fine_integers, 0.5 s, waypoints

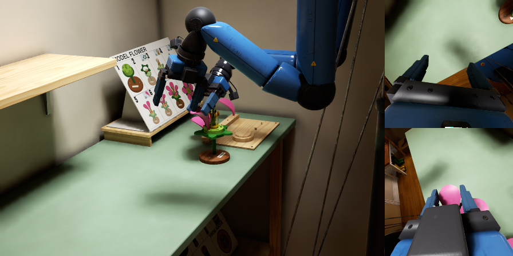R 473 15 177, 18 79 -59, 94 -31 -12, 53. L 413 266 278, 34 5 -94, -68 -68 -28, 94. Base. Camera -217 1380 665, 44 -83 -34, -89 -45 -4
47321,1490,17663,-19452,-13258,-8822,5298,41251,26595,27794,-26863,11626,-4394,9400,0,0,0

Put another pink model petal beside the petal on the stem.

46449,1719,17106,-19484,-14155,-9848,4312,41229,26600,27819,-26861,11625,-4400,9400,11,-4,-1
